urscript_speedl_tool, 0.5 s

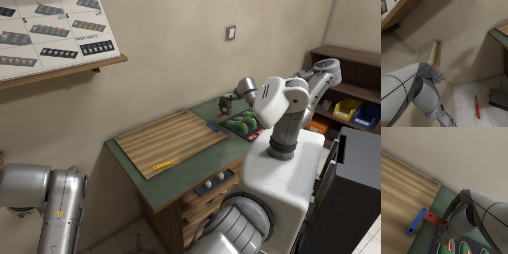R 176 656 1116, -12 99 -3, -54 -4 84, 5, tips 17 36 122, 19 65 124, 7 48 69, -11 46 61. L -395 512 353, 0 100 0, 84 0 -54, 104, tips 9 10 133, 25 -112 135, 7 -113 135, -11 -113 131. Base. Camera 761, -1 56 83, 100 3 0

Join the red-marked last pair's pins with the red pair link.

speedl(in_tool([-0.176, -0.133, -0.018, 0.00, 0.13, -0.07]), a=5) # right
rq_move(255) # right
set_thumb([0.000, 0.002, -0.001]) # right
set_index([0.000, 0.000, 0.000]) # right
set_middle([0.000, 0.000, 0.000]) # right
set_ring([0.000, 0.002, -0.003]) # right
speedl(in_tool([0.000, 0.001, 0.000, 0.00, 0.00, 0.00]), a=5) # left
rq_move(0) # left
set_thumb([0.000, 0.000, 0.000]) # left
set_index([0.000, 0.000, 0.000]) # left
set_middle([0.000, 0.000, 0.000]) # left
set_ring([0.000, 0.000, 0.000]) # left
set_base([0.000, 0.000, 0.000])
